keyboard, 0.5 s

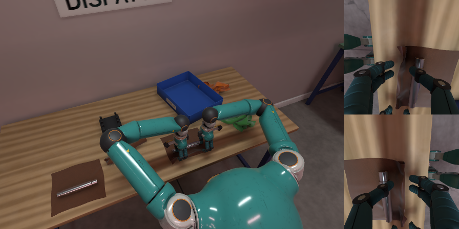R 177 917 653, 0 100 1, 39 1 -92, 31, tips 0 -25 145, 12 24 147, -12 23 146. L 45 915 601, 0 100 0, -39 0 92, 31, tips 0 25 145, 12 -24 146, -12 -24 146. Base. Camera 977, 1 72 69, 100 -1 0

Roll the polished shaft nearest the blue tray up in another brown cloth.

R> d4 f3 L> a1 f4 s1
